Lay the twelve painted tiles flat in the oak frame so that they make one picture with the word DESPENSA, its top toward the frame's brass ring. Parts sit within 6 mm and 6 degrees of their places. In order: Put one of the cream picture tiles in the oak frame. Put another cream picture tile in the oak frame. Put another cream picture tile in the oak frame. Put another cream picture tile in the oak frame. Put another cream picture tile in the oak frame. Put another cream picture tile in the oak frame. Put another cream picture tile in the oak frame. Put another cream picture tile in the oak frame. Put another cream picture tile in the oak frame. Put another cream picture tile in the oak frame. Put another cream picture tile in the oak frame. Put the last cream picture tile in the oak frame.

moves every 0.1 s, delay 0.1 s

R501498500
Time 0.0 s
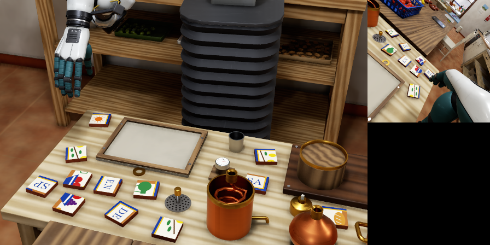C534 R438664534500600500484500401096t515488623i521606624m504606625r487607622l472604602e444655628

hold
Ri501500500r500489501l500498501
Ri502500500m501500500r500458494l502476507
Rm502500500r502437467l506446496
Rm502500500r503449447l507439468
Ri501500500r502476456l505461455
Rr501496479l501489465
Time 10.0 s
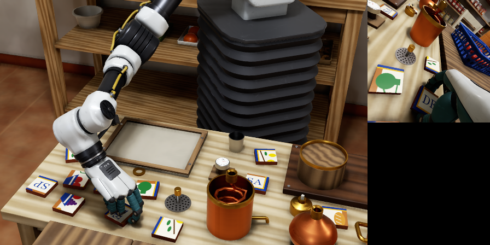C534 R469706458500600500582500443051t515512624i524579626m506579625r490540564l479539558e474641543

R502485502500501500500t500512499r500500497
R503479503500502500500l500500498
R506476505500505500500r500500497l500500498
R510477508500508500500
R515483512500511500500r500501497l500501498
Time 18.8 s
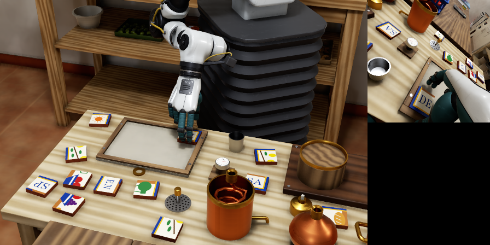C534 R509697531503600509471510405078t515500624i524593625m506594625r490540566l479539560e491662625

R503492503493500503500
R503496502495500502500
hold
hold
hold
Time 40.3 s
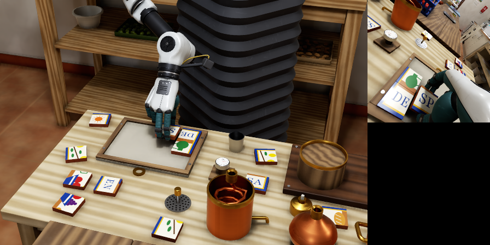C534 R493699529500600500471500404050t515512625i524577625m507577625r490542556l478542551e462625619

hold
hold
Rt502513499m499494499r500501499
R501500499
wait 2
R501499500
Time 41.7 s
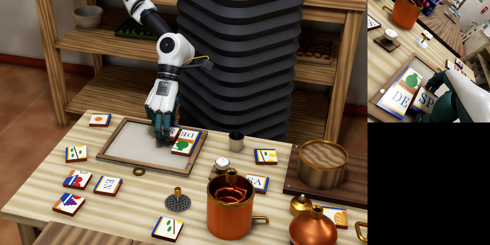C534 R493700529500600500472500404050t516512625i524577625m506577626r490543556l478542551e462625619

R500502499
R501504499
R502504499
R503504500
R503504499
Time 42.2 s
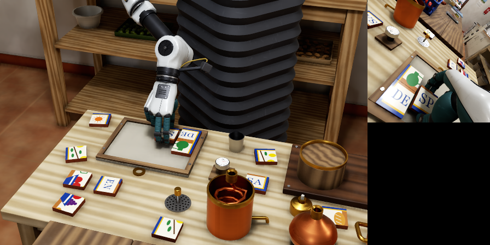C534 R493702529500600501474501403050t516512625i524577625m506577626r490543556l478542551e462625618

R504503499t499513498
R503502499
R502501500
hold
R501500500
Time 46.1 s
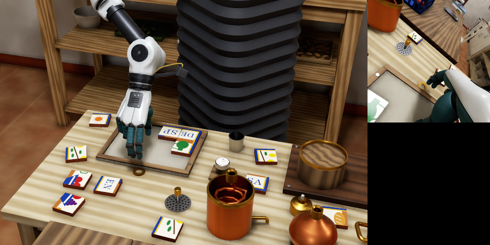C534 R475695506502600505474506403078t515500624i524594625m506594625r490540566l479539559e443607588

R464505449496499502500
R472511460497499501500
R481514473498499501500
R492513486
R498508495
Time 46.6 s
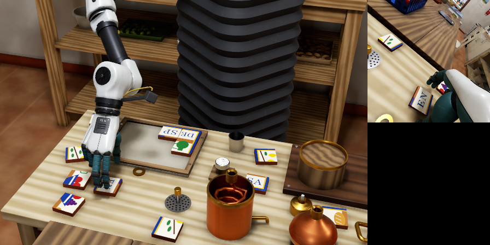C534 R459698483501600501476501403078t515500624i524594625m506594625r490540566l479539559e450614578

R502503500
R502500501
hold
hold
R501502500t500505500i500495500m500495500
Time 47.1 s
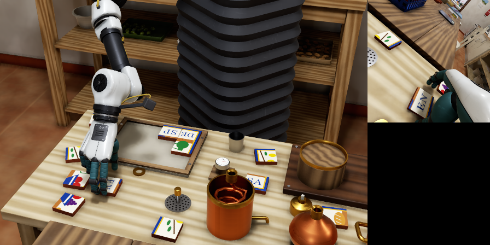C534 R458701481500600500477500403078t515500624i524594625m506594625r490540566l479539559e453617577

R501505501
R501507501i500495500m500495500
R501508501t500504500i500495500m500495500
R502507500t500504500i500495500m500495500
R502505501t500504500i500495500m500495500
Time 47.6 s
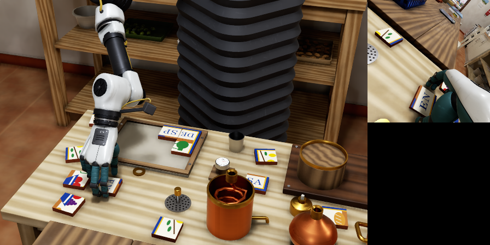C534 R458705481500600500477500403065t515506624i524586625m506587625r490540566l479539559e456620578

Rt500504500i500495500m500495500
Rt500504500i500495500m500495500
Rt500504500i500495500m500495500
Rt500504500i500495500m500495500
Rt500499500i500495500m500495500
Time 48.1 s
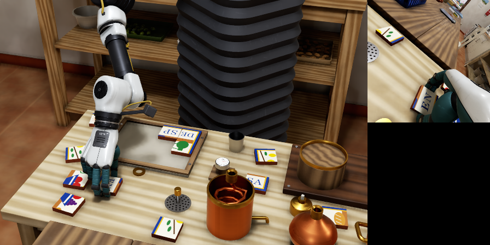C534 R458706482500600500477500403053t515511624i524579625m506580625r490540566l479539559e457621578

Rt500503500i500499500m500499500
Rt500508499i500498499m500498499r500500498l500500499
Rt501514499i499497500m500497499r500500497l500500497
R501496500m500496499l501500497
R501492500t501513499i499493500m500493499r500500497
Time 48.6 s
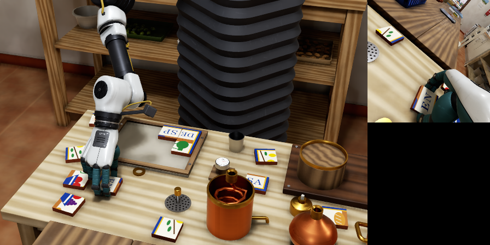C534 R458706482500600500477500403051t515513624i524579625m506579625r490540564l479539557e457621578

R501484500i500492499r500500497l501501498
R501477501l500500498
R502474506500504500500r500500497l500500498
R505477513500510500500l500500498
R509484524500518500500i499494499r500501497l500501498
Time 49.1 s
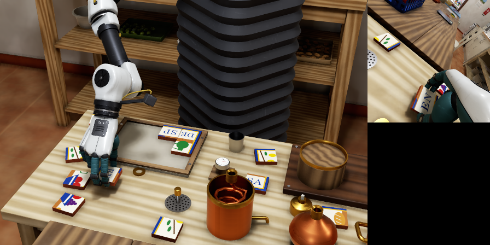C534 R459697483500600500473500404050t515513624i524578626m507578625r490540560l479539554e451614578

R511491532500526500500
R513496540500532500500
R514498543500535500500r500501498l500501499
R514499546501537500500
R515499545501537500500
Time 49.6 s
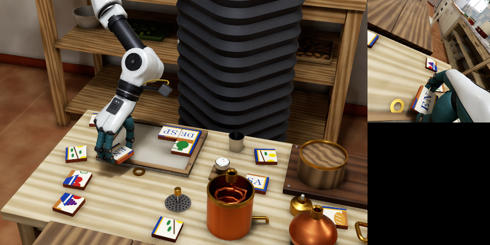C534 R464694501500600499431499428050t515513624i524578625m507578625r490541557l478541552e448613586

R515499545501537500500r499501499l500501499
R515500545501536500500
R516500545501537500500
R516500545501537499500
R515502543501535499500
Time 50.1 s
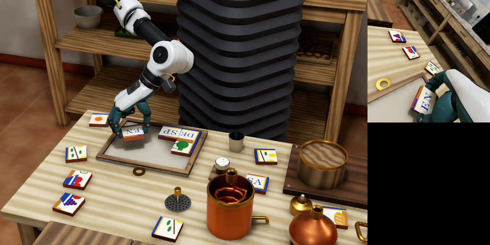C534 R470694524500600499401500484050t515513624i524578625m507578625r490542556l478542551e459626597

R513505539501532500500
R512510531501525500500
R509512521501517500500
R505510511501509500500
R503506504500504500500
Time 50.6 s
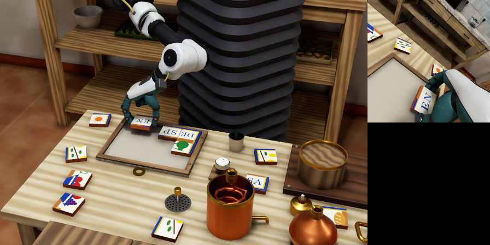C534 R475698539500600500403500525050t515513624i524578625m507578625r490542556l478542551e467632604

hold
hold
R501499500501500500500
hold
hold
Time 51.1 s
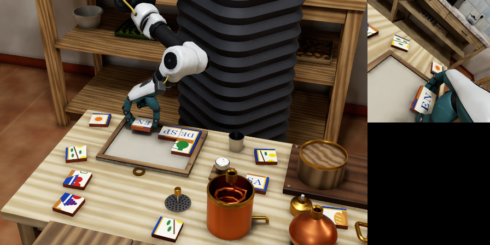C534 R475700540500600500404500529050t515513624i524578625m507578625r490542556l478542551e469633604

R501499499
R501500499500501500500
R501502499
R501504499
R501505499
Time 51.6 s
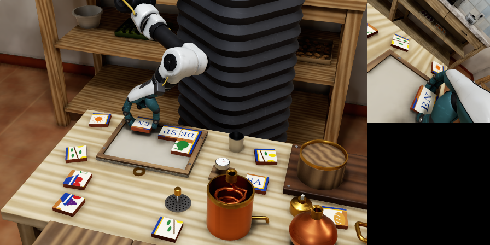C534 R475700540500600500405500530050t515513624i524578625m507578625r490542556l478542551e469634604

R501504500
R502504501
R502503502
R502503502
R502502501
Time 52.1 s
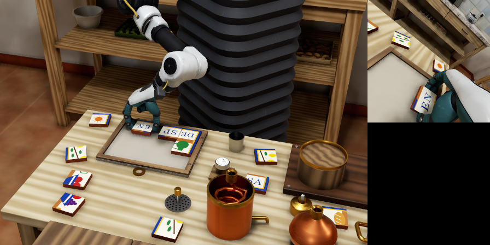C534 R475703540500600500404500530050t515513624i524578625m507578625r490542556l478542551e471635604

hold
hold
R501498500
hold
hold
hold
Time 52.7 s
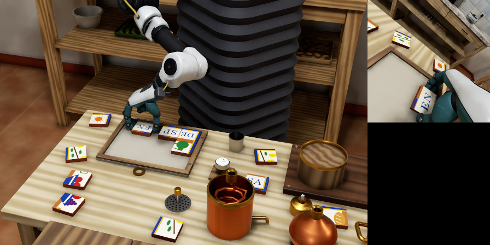C534 R475704540500600500404500530050t516513624i524578625m507578625r490542556l478542551e471635605

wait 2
R501499501t500508499i500496499m499496499
R500499501t500502500i500499500m500499500
R500499501500501499500t500499500i500502500m500502500
R499498501499500498500t500497500i500504500m500504500
R499497501498500495500t500495500i500507500m500508500r500500501l500500501
R498495501497500492500m500508500r500500503l501498503
R498494500497500490500t499498500r500499503l501497504
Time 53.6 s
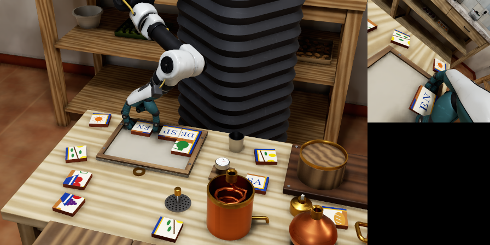C534 R475703541505600498405505530061t516508625i524583625m507584625r490542556l478542551e468633605

R499495500497499490500t499501500m500501500r500498507l500499503
R503496499498499493500r500500504l500500502
R508497498m500498500r500500503l500500502
R513498497r500500502
R516499496r500499503l501500502
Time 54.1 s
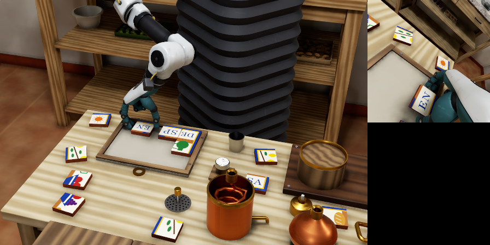C534 R476702540516599495406517529063t515508625i524585625m507586625r490541563l478540556e457624603

R516499496r500500502
R515499495r500500502l501500502
R512499497
R508499498
R505499499l500499501
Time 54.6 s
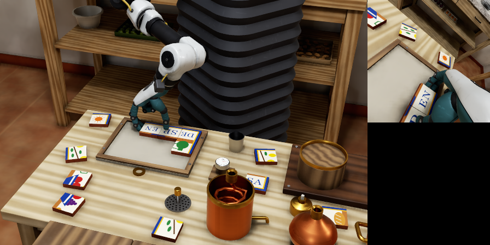C534 R482702539516599495406517529063t515508625i524586625m507586625r490540566l479540559e466631604

Ri499499500
Rm499499500
Rm499498500
Ri500498500
R502498500t500492500i500506500m500507500
R502495499i500508500m500508500
R504490496500498501500i500508500m500508500
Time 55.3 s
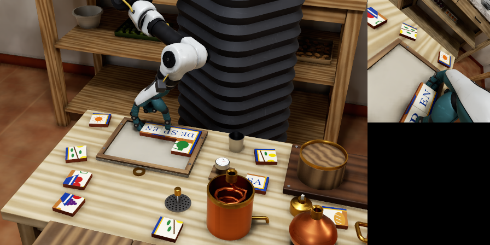C534 R483702538516599495406517529071t515504625i524590625m506590626r490540566l478539559e467632605

R509485489500494501500i500502500m500502500
R519482480500488501500m500499500
R528481471500483502500i500498500
R535485465500479503500
R539490462500476503500
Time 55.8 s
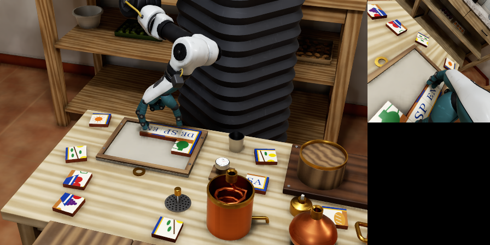C534 R491694530515599498402515511079t515500624i524594625m506594626r490540566l478539559e473636601

R540495462500474503500
R541498462499472504500
R542499461499470504500
R544499461499469503500
R545498462498468503500
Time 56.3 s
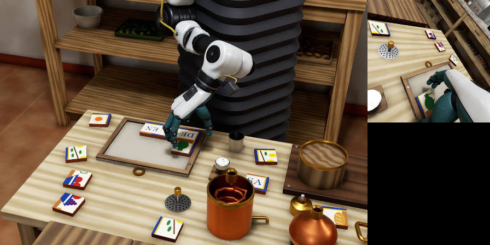C534 R511693510509600504407509464078t515500624i524593625m506594626r490540566l478539559e499646594

R546499464497468503500
R547499465497468503500
R548500466497467502500
R547503468497467501500
R545508471497469501500
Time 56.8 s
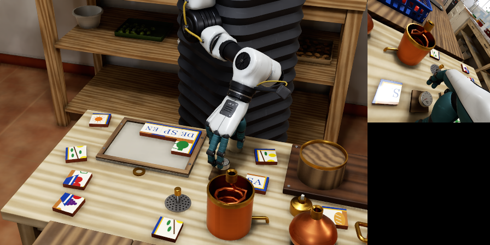C534 R534693492502600503440503420078t515500624i524593625m506594626r490540566l478539559e517646586

R538513477497475501500
R528516484497482500500
R517516492498489499500
R507511497499495499500
R502505500
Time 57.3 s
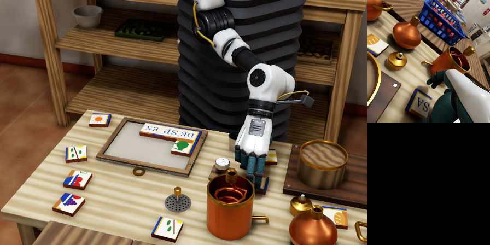C534 R549700483500600500471500404078t515500624i524593625m506594626r490540566l478539559e525645581

hold
hold
hold
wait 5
R500501502t500504500i500495500m500495500
R500505502
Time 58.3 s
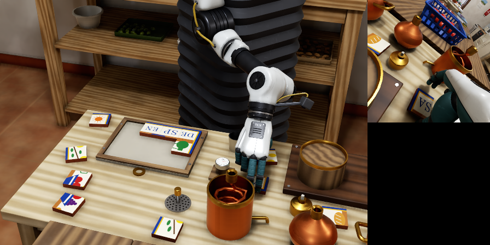C534 R549701483500600500471500404078t515500624i524593625m506593626r490540566l478539559e525645581

R500508502t500504500i500495500m500495500
R500509502t500504500i500495500m500495500
R500507501t500504500i500495500m500495500
R500505501t500504500i500495500m500495500
Rt500504500i500495500m500495500
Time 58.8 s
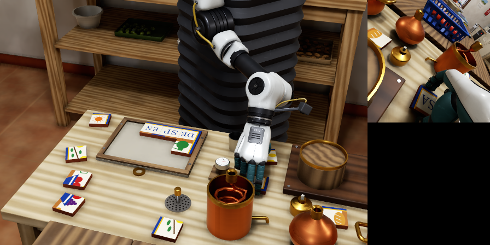C534 R549705483500600500471500404063t515506624i524584625m506585626r490540566l478539559e525645581

Rt500504500i500495500m500495500
Rt500504500i500495500m500495500
Rt500504500i500495500m500495500
Rt500504500i500495500m500495500
Rt500502500i500499500m500499500
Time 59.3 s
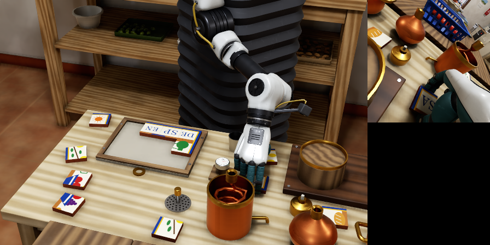C534 R548705483500600500471500404053t515510625i524578625m506578626r490540566l478539559e525645580

Rt500507500i500498500m500498499r500500499l501501499
Rt501512499i500497499m500496498r500500497l501500497
R501496501t501513499i499495499m500495498
R501493501i499493499m500493498r500500497l501500497
R500484501500499500500t500512499m500493499r500500497l501501497
R498476501500498500500
